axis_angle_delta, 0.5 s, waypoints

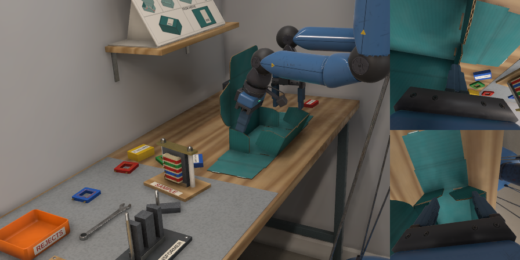R 400 -107 93, -1 0 -100, -100 -1 1, 77. L 463 126 84, 36 0 -93, -1 100 0, 0. Base. Camera -143 1323 595, 51 -78 -36, -85 -52 -7

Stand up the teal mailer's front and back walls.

right position: 3.3 0.2 -1.7; rotation: -0.08 -0.99 -0.07 0.4; gripper: 7.0
left position: -0.2 0.0 0.0; rotation: 0.04 1.00 0.00 2.1; gripper: 3.6
base: 0.0 0.0 0.0
